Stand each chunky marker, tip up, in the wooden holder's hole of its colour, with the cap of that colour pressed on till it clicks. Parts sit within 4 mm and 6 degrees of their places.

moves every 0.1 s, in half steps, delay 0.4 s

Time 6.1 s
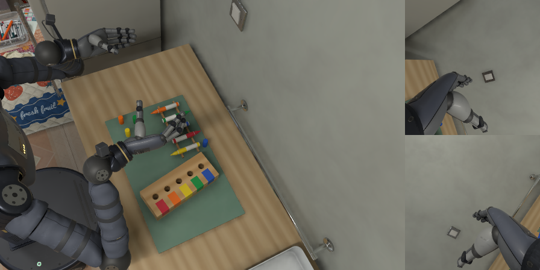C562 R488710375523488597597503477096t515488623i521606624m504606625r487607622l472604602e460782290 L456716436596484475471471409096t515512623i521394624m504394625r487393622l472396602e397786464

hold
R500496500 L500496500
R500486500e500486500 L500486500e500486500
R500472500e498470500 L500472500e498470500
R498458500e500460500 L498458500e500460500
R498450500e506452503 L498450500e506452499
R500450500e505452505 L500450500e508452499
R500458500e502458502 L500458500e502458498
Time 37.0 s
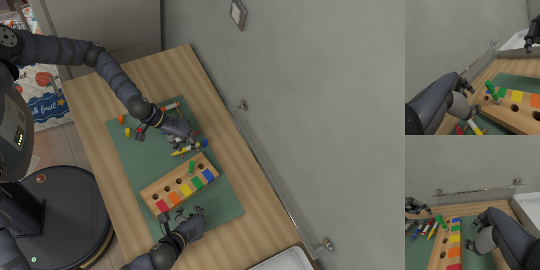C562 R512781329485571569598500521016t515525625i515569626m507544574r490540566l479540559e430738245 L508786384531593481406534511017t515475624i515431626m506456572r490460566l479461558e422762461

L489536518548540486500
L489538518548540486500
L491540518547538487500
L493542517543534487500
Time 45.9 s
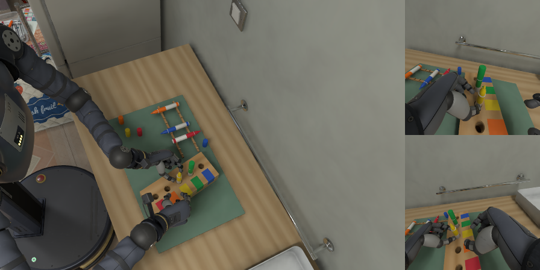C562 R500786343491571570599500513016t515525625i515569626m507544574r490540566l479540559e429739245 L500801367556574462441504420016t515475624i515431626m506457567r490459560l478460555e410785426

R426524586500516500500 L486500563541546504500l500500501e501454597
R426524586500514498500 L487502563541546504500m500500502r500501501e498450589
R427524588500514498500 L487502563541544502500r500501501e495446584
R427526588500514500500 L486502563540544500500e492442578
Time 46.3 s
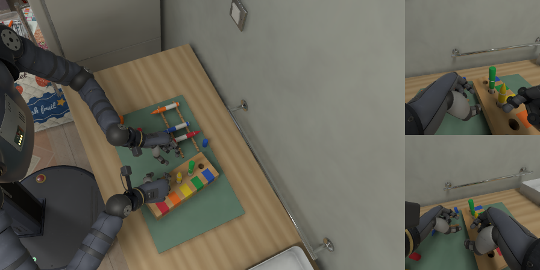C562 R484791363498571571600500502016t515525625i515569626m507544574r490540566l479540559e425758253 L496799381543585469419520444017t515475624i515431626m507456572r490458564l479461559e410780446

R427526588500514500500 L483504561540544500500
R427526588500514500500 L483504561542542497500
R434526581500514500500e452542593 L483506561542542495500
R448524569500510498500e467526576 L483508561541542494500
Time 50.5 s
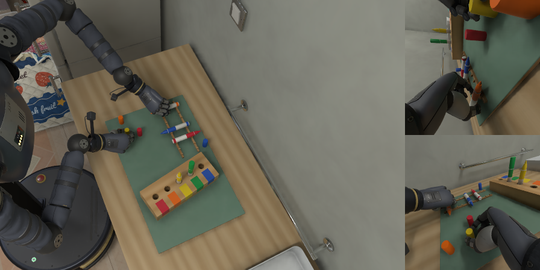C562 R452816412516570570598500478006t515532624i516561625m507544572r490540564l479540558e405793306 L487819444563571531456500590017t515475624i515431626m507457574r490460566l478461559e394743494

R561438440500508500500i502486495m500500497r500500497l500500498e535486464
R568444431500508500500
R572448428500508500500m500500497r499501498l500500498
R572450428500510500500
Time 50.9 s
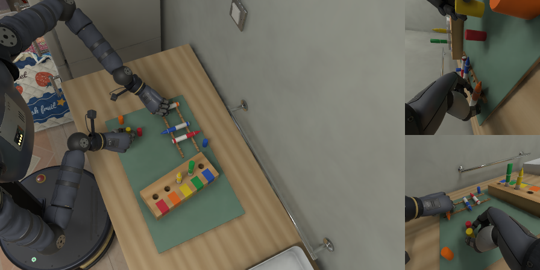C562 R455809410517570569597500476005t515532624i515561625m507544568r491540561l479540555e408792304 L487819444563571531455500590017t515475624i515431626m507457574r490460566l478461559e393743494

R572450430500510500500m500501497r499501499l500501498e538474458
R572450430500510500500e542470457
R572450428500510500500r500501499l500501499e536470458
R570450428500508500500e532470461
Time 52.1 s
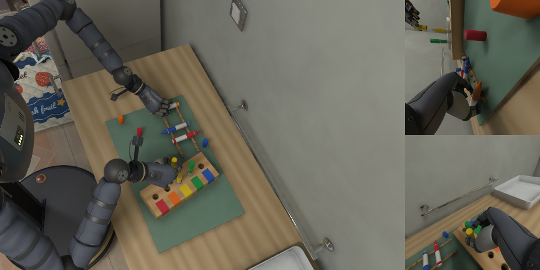C562 R500776365530571564591500458006t515532624i515561625m507545562r490543556l478542551e429775278 L487819444563571531455500590017t515475624i515431626m507457574r490460566l478461559e394742494

hold
R500512500
R502526498
R502534498
R502538498
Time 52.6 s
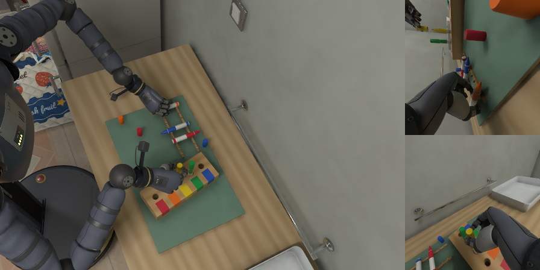C562 R503776362531571564590500457006t515532624i515561625m507545562r490543556l478542551e429775277 L487819444563571531455500590017t515475624i515431626m507457574r490460566l478461559e394742494

R500536500
R498528500
R498514500
hold
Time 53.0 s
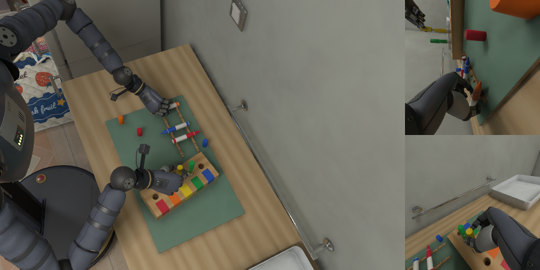C562 R503780362531571564590500457006t515532624i515561625m507545562r490543556l478542551e427776276 L487819444563571531455500590017t515475624i515431626m507457574r490460566l478461559e394742494

hold
hold
Rt501511497i501490497 Lt500496500i501506500
R500500500502500498500t500504499i500497499 L500500500502500498500t500495500
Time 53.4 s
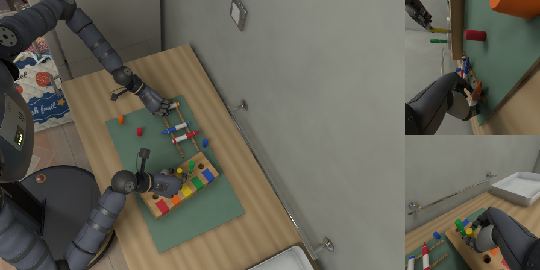C562 R503787362531571564590500457006t515532624i515561625m507545562r490543556l478542551e424778276 L487819444563571531455500590017t515475624i515431626m507457574r490460566l478461559e394742494

Rt500499500i500501500 Li501506500
Rt500498500i500502500 Lt500496500i500506500
Rt500497500i500503500 Lt500496500i500506500
R497498496t500496500i500504500 Li500506500
R488482478500496500500t500495500i500505500m500499505r500498504l501498502e501482467 Lt500498499i501504498
R475468453498488502500m500499506r500499503l501497503 Lt501492498i502509497m500500498r500500499l501500499
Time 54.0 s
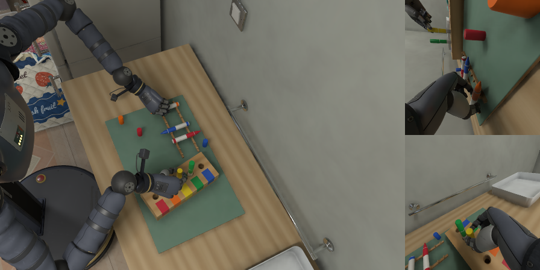C562 R503787362532570564590499457007t515532625i515562625m507545562r490543556l478542551e424778276 L487819444564570532455500590011t515472624i516436626m507457574r490460566l478461559e394742494

R463474431498476502500m499500506r500498507l501498506 Lt501487496i502514495m500500497r500500497l501500497
R453490418500466500500m499500506r500500504l500499505 L499494496498498500500t501486496i502514495m500500497
R446504415500460500500m500499505r500499503 L501466482488490502500t501485496i502515495m500500497r500500497
R446510415500456502500m500499504r500500502l500500502 L504438463478482503500m500500497r500500497l501500498
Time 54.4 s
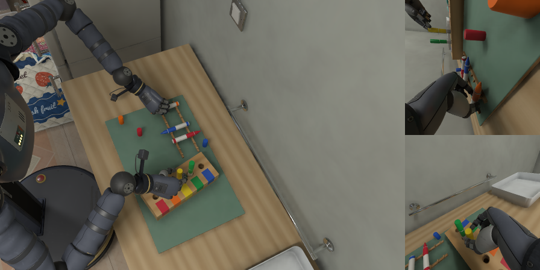C562 R503787361531570564590499457013t515528625i515566625m507545563r490543556l478542551e423776273 L487819444564570532456500590007t515470625i515440627m507457574r490460566l478461559e394742494

R449510417500456502500m500500502r500500502l500500502 L505438443466472505500m500500497l501500498
R451512423500458502500m500500502r500500502e474354425 L507452428459464506500m500500497r500500497l500500498
R464510437500468500500r500500502 L508466432460466506500m500500497l500500498
R478506451500478500500 L507476444468470505500m500500497r500499497l500500498
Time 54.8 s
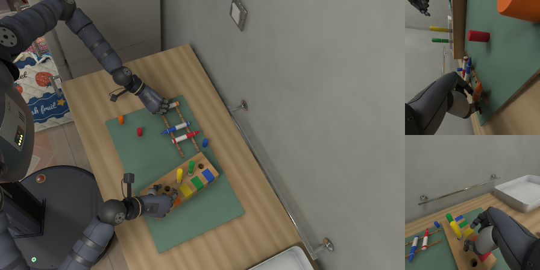C562 R492783343515571569598499480016t515525625i515569626m506544572r490541563l479539557e415761249 L487816442562572531453503588005t515469624i516441625m507456571r490460563l479461557e394742494

R478506465500482502500r500499501 L504480449470474503500
R481504469500484500500 L505476443466470503500m500500497l500499498e520536473
R484504472500486500500 L507472428460462504500e528546461
R489504481500490500500 L508470420454458505500m500499498r499499499
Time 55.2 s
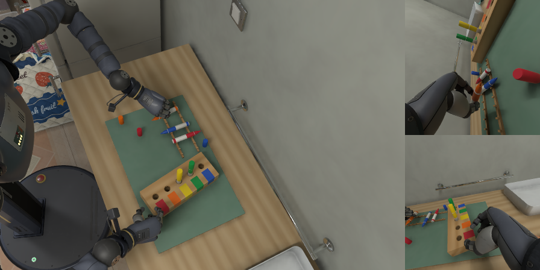C562 R481785327494571570600500509016t515525625i515569626m506543574r490541565l478539559e408732232 L488805428552582523433523571005t515469624i516441626m507456567r490460559l479461554e396745492

L507474418452458505500
R498500500 L506476420452458503500t502485496l500499499
L506478420452458503500r500499499
L506482422452458503500e519562412
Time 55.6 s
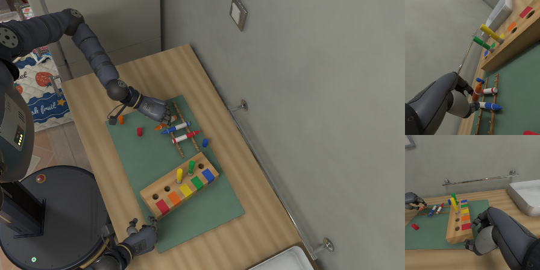C562 R477786320486571569598500520016t515525625i515569626m506543574r490540566l478539559e405724230 L489801417546588514420534549005t515469624i516441626m507456564r491459557l479460552e401754485

L506486422452458503500e516558406
L506486420452458503500e508556397
L504488420452458503500e503550390
L502492421452458503500e499542387
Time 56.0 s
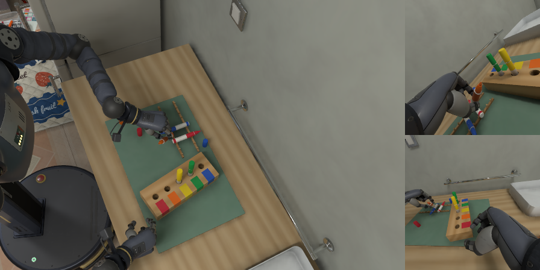C562 R476786318484571569597500523016t515525625i515569626m506543574r490540566l478539559e405724230 L490795398541591494409541506005t515468624i516441626m507455563r490458557l478459551e406769469

L504492420452458503500e494534386
L504494424456460503500e491524390
L503500431460464502500e489514401
L500508447468472501500e491506431
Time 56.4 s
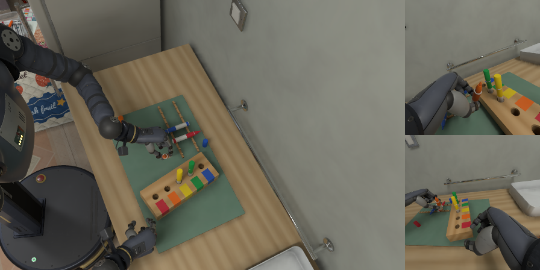C562 R476786318484571569597500523016t515525625i515569626m506543574r490540566l478539559e405724230 L492792380543586474413532462005t515468625i516441626m507455563r490458556l478459551e408781447

L499514468480482501500e496502464
L500514486490492500500e500500488
hold
L500502500500500500500
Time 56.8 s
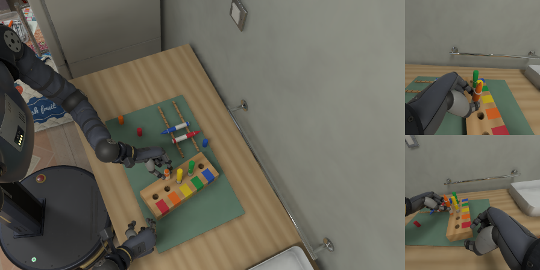C562 R476786318484571569597500523016t515525625i515569626m506543574r490540566l478539559e405724230 L493790360552574459432508427005t515468625i516441626m507455563r490458556l478459551e406787423

hold
hold
L502504502
L505514505
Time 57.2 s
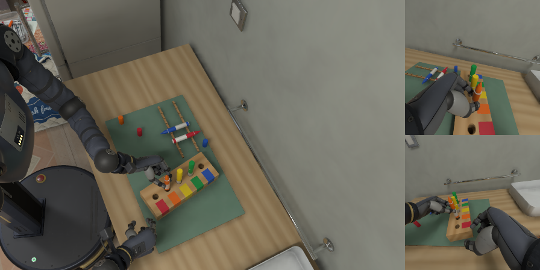C562 R476786319484571569597500523016t515525625i515569626m506543574r490540566l478539559e405724230 L493792355556570456438500421005t515468625i516441626m507455563r490458556l478459551e406787418

L503522506
L500524502
L500518500
hold
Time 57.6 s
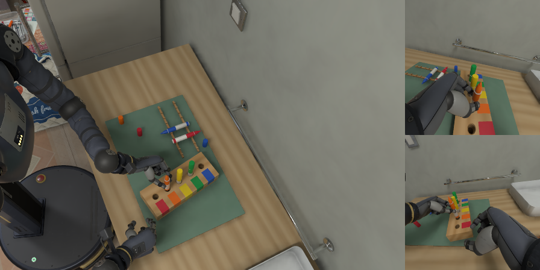C562 R476786318484571569597500523016t515525625i515569626m506543574r490540566l478539559e405724230 L493793355556570456438500421005t515468625i516441626m507455563r490458556l478459551e406787418

hold
L500502500
L500516500
L500530500
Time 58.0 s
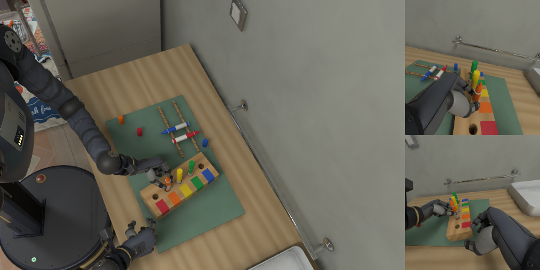C562 R476786319484571569597500523016t515525625i515569626m506543574r490540566l478539559e405724230 L494797356556570456438500421005t515468625i516441626m507455563r490458556l478459551e404788419

L500534500
L500528500e497502507
L500516502
hold
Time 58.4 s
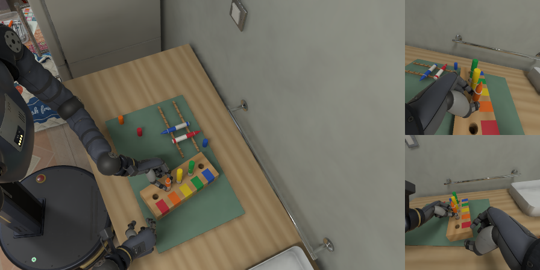C562 R476786319484571569597500523016t515525625i515569626m506543574r490540566l478539559e405724230 L494800356556570456438500421005t515468625i516441626m507455563r490458556l478459551e404788419

hold
L500502500
Lt502489497i502511497
Lt500496499i500504499
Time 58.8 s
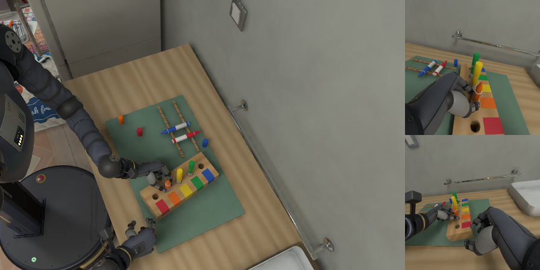C562 R476786319484571569597500523016t515525625i515569626m506543574r490540566l478539559e405724230 L494805356556570456438500421005t515469625i516441626m507455563r490458556l478459551e403789420

L500500500502500502500t500501500i500499500
Lt500502500i500498500
R499500506 L502502500t500503500i500497500
R491506532 Lt500504500i500496500
R481510560 L500498502t499507500i499492500m500502503r500500503l500500503
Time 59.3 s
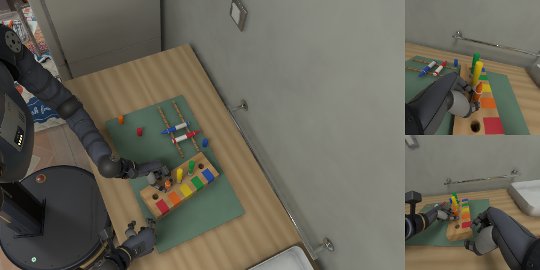C562 R476786319484571569597500523016t515525625i515569626m506543574r490540566l478539559e405724230 L493805356556570456438500421006t516469625i516440626m507455563r490458556l478459551e403789420

R476512577500498500500 L492480515506506499500t499503500m500501507r500501504l500501503
R474514583 L483460533512512498500i500496499m499500506r500502507l501502506
R475514589e515586530 L481450546518520499500m499500503r500500504l500501504
R472514595 L488454554533532501500m500500502r500500504l500500503e523480579
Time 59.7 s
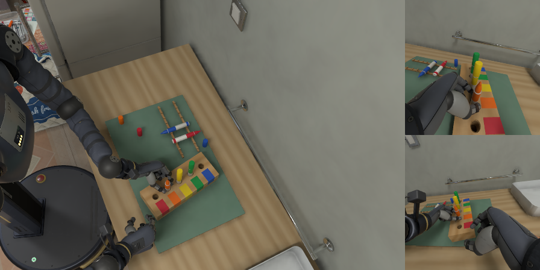C562 R475787321484571569597500523016t515525625i515569626m506543574r490540566l478539559e406726230 L494805356556571457438500421011t515472625i516437626m507455563r490458556l478459551e403788419

R471516600500502500500 L497462561543540501500m500500502r500500502l500500502e535468592
R472516604 L504470562547544501500m500500502r500500502e535460592
R470518604 L505474560547546503500m500500502r500500502e532454590
R468516604 L505472558547544501500m500500502r500501501l501500501e528448587
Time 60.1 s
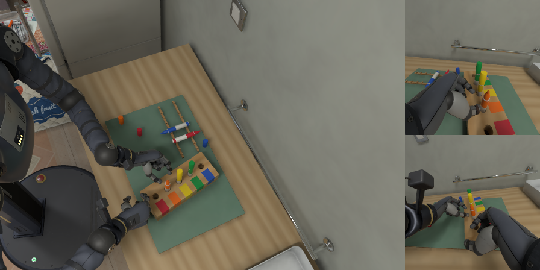C562 R469790339483571568597500524016t515525625i515569626m506543574r490540566l478539559e410740235 L491798362552574458432507427017t515476625i515431625m506456569r490459562l478461556e403788427

R468518604 L503474558546544499500m500500502r500501501e523444583
R470518604 L503478558548544497500m500500502e517440580
R470518604 L503482558548544497500l500500501e510438577
R467516602 L501484557546544495500e503436572
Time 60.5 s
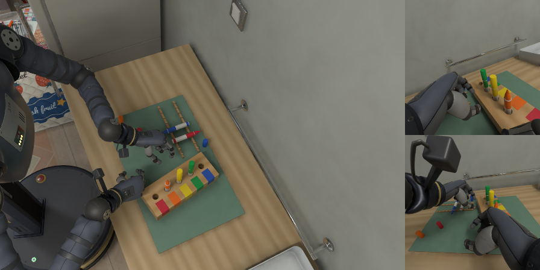C562 R462794365483571569597500523016t515525625i515569626m506543574r490540566l478539559e413763250 L491791378539589474411528464017t515475625i515431625m506457572r490459565l478461558e411780447

R467516602 L501484557546544495500
R468518604 L501486557547544493500
R469518600 L501488557547544493500
R475518587e496516580 L501490559545544493500
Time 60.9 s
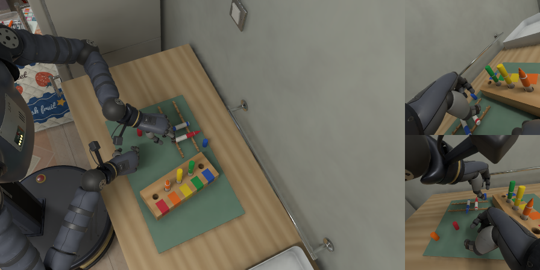C562 R455798388483571569597500523016t515525625i515569626m506543574r490540566l478539559e414780271 L491786391536593496407536507017t515475625i515431625m506457574r490460566l479461559e414767465

R480520568e503506558 L499490557545544491500
R487520545e498504537 L499492557545544491500
R492516526 L498494555545542491500
L500494551541538492500
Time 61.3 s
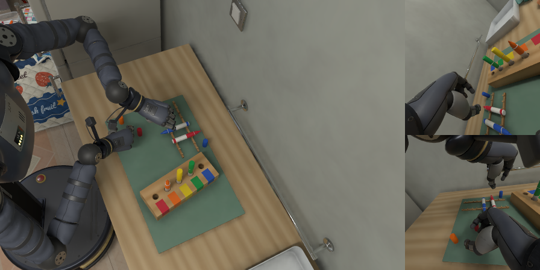C562 R448802411483571569597500523016t515525625i515569626m506543574r490540566l478539559e411790294 L491783405543589516419530550017t515475625i515431625m506457574r490460566l479461560e413753479

L501496542533532493500
L501498532524524496500
L499500518516514498500
L499498508508506499500
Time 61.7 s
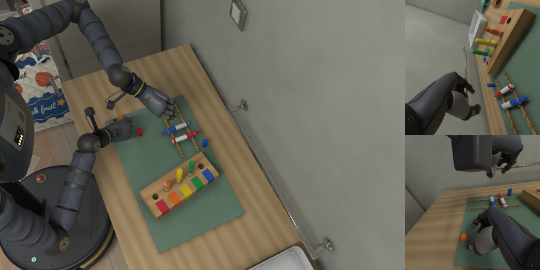C562 R446806420484571569597500523016t515525625i515569626m506543574r490540566l478539559e411791304 L492781418556578529442513580017t515475625i515431625m506457574r490460566l479461560e407739489

hold
hold
hold
R496518511
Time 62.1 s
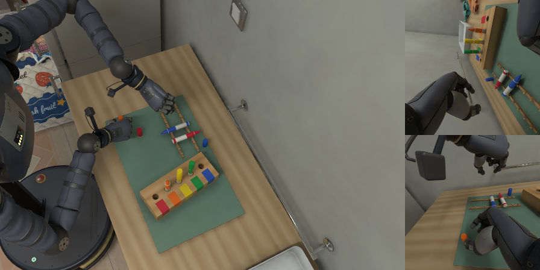C562 R446806419484571569597500523016t515525625i515569626m506543574r490540566l478539559e410791304 L492781424563571532455500589017t515475625i515431625m506457574r490460566l479461560e404733493

R493534521
R494536523
R495532521 L500500500
R497526517
R498520510
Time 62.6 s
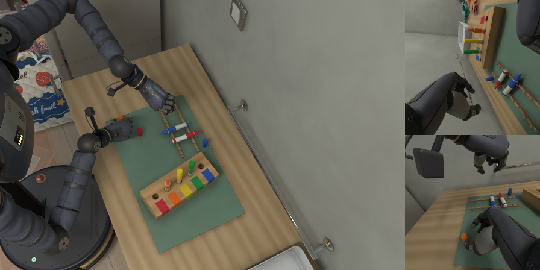C562 R446807420484571569597500523016t515525625i515569626m506543574r490540566l478539559e410791305 L492780424563571532455500590017t515475625i515431625m506457574r490460566l479461560e404732493

R499510506
hold
hold
hold
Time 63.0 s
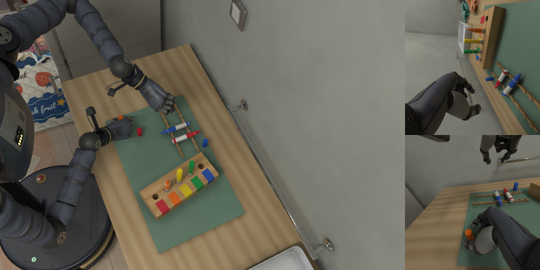C562 R445814425483571569597500523016t515525625i515569626m506543574r490540566l478539559e407792309 L492780424563571532455500590017t515475625i515431625m506457574r490460566l479461560e404732493

R500500500502500500500t500506500i500495500
hold
Rt500506500i500495500
Rt500505500i500495500
Rt500505500i500495500
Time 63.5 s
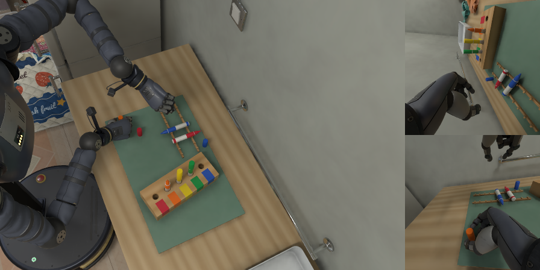C562 R444816426484571569597500523016t515525625i515569626m506543574r490540566l478539559e407792309 L492780424563571532455500590017t515475625i515431625m506457574r490460566l479461560e404732493

Rt500501499i500498499
Rt501506498i501494498m500500499r500500499
Rt501512496i502489496m500500497r500500497l501500497
Rt501515495i502486495
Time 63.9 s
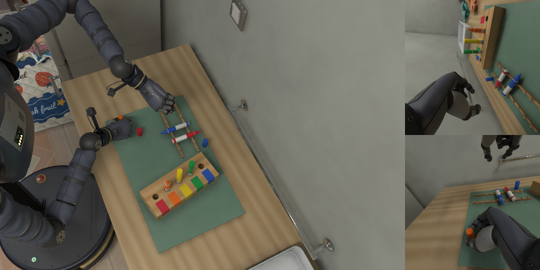C562 R444816426484570569597500523007t515531625i515564626m506543574r490540566l478539559e406792309 L492780424563571532455500590017t515475625i515431625m506457574r490460566l479461560e404732493

R501494496m500500497r500500497
R510468484500504500500m500500497r500500497l501501497
R521440468498510500500m500500497r500500497e514496484 L501504496
R536436446498516500500m500500497r500500497e513496470 L507528481
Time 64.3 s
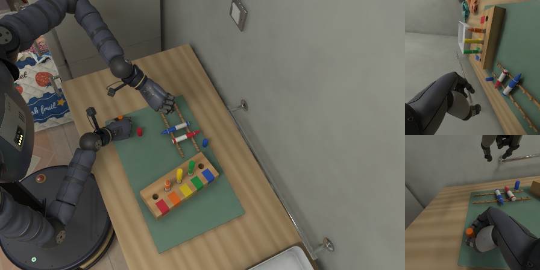C562 R444816426484570569597500523006t515532624i516562625m506543574r490540566l478539559e406792309 L492780424563571532455500590017t515475625i515431625m506457574r490460566l479461560e404732493

R549444426500520500500m500500497r500500497l500500498e508496458 L515556463
R555452414500524500500e503496453 L520576448
R557456412500526500500m500500497r500501498l500500498e503494455 L524582446
R557458414500524500500 L521578452
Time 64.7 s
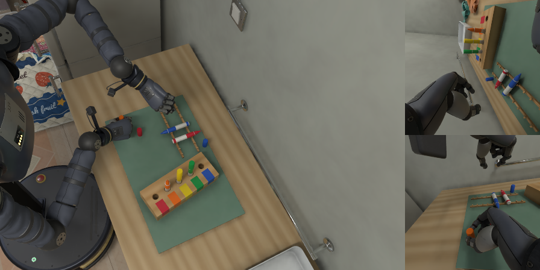C562 R447809422486571569598500520005t515533624i515561625m507544570r490540561l479540555e408792307 L492781424563571532455500589017t515475625i515431625m506457574r490460566l479461560e404733493

R557458414500524500500m500500497r499501499l500501499 L518566463
R557458414500526500500 L515548477
R557458414500526500500t502513496m500501498r499501499l500501499e513486464 L511532490
R557458414500524500500 L506516497
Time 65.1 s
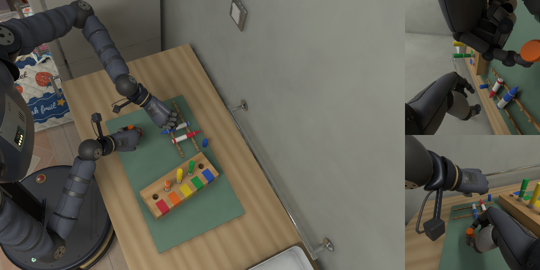C562 R459798404499571571600500502005t515533624i515561625m507544567r491540558l479540553e409791298 L496796414563571532455500589017t515475625i515431625m506457574r490460566l479461560e412744485

R557456414500524500500
R557456414500526500500r500501499l500501500
R556458416498526500500e520482473
R553466423498522500500e520482473
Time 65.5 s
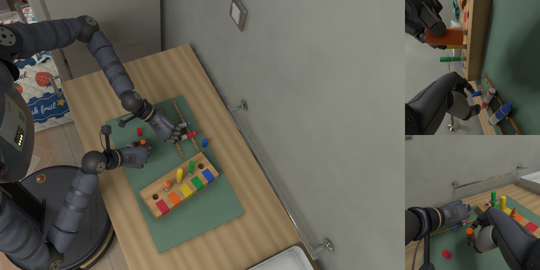C562 R471789388510571570599500485005t515533624i515561625m507544564r490541557l479541552e411789289 L500807409563571532455500589017t515475625i515431625m506457574r490460566l479461560e415752478

R546474432500520500500e514486475
R531492453500514500500
R518504473500508500500
R508506489
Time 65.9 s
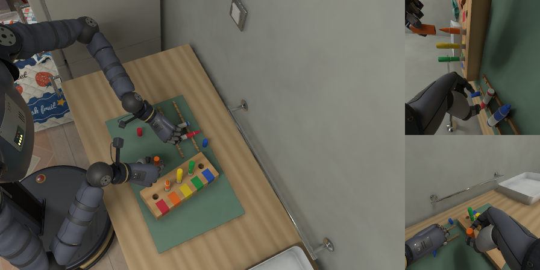C562 R486779366525571566594500465005t515533624i515561625m507545563r490542556l478542551e414785282 L500808408563571532455500590017t515475625i515431625m506457574r490460566l479461560e415752478

R502502498
hold
hold
hold
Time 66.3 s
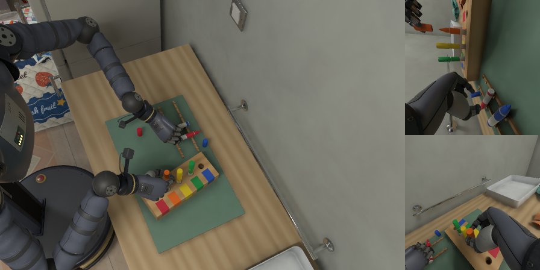C562 R493776355531571563589501455005t515533624i515561625m507545563r490542556l478542551e416783278 L500808408563571532455500590017t515475625i515431625m506457574r490460566l479461560e415752478

hold
R500512500498500498500 L507520505e503502495
R500526502 L513538508
R500538502498500498500 L515542508
R500540500 L515536508
R498536500 L511528506
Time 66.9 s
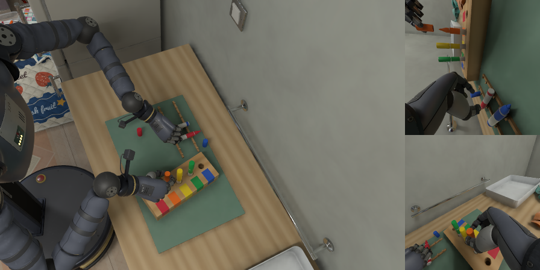C562 R494776354532571563589501454005t515533624i515561625m507545563r490542556l478542551e415783278 L500808409563571532455500590017t515475625i515431625m506457574r490460566l479461560e415752478

R500528500 L507520503
R500516500 L504510501
hold
hold
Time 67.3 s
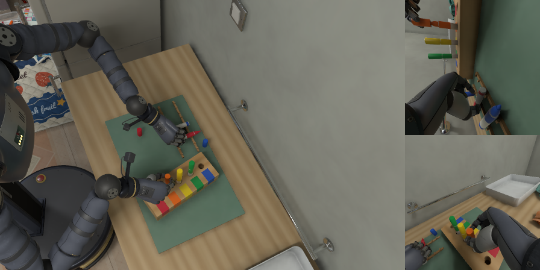C562 R494784355533571562589499455005t515533624i515561625m507545563r490542556l478542551e411784277 L503816410563571532455500590017t515475625i515431625m506457574r490460566l479461560e415755476

L498500500
hold
hold
Rt501507498i501493498 Lt500494499i499504500
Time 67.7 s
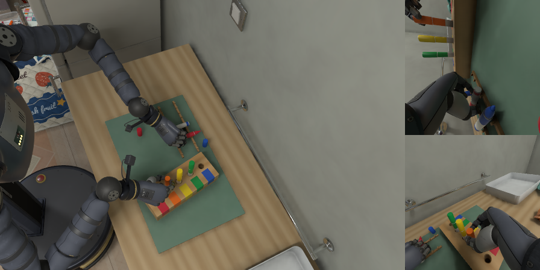C562 R494788355533571562589499455005t515533624i515561625m507545563r490542556l478542551e409785277 L504819411563571532455500590017t515475625i515431625m506457574r490460566l479461560e415756474

R500500500502500500500t501500500i500499500 L500500500500500498500
Rt500498500i500501500 Li500504500
Rt500497500i500503500 Lt500497500i500505500
Rt500497500i500504500 Lt500498500
R500496498t500495500i500505500m500500502r500499502l500499501 Lt500498500i500504500
R500470498504502512500m500499506r500497503l501498505 Lt500497500i500505500
